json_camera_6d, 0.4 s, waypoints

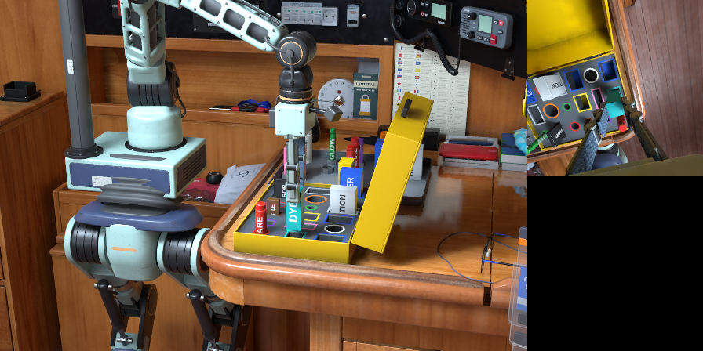R 64 27 1626, 1 94 33, -26 33 -91, 29. Base. Camera 720, -1 -94 -34
{"arm": {"position": [0.064, 0.027, 1.626], "rotation": [0.964, 0.080, -0.253, -0.265, 0.325, -0.908], "gripper": 0.029}, "base": [0.000, 0.000, 0.000]}

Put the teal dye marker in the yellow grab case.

{"arm": {"position": [0.065, 0.031, 1.628], "rotation": [0.964, 0.078, -0.253, -0.265, 0.325, -0.908], "gripper": 0.024}, "base": [0.000, 0.000, 0.000]}
